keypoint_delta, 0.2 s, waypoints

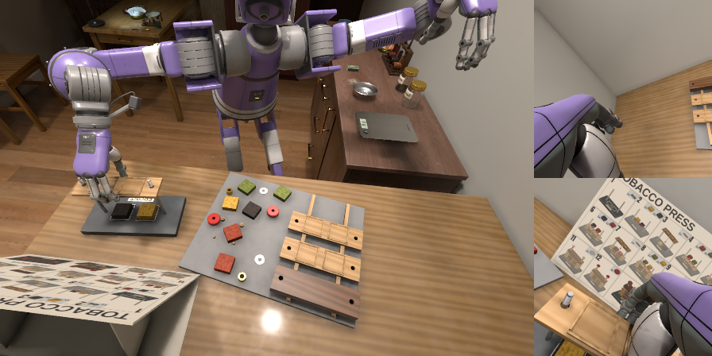R -330 478 367, 2 100 1, -3 1 -100, 51, tips 15 11 125, 24 77 126, 7 77 126, -10 44 55. L 382 223 554, 0 100 0, -30 0 96, 96, tips 15 12 123, 21 -106 124, 4 -106 125, -13 -107 122. Base. Camera 1438, 3 76 64, 100 -4 0

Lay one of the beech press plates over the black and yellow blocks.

R500528500500500485500500515t501522497i499489499m499489498r500500500 L500500500 B500500500
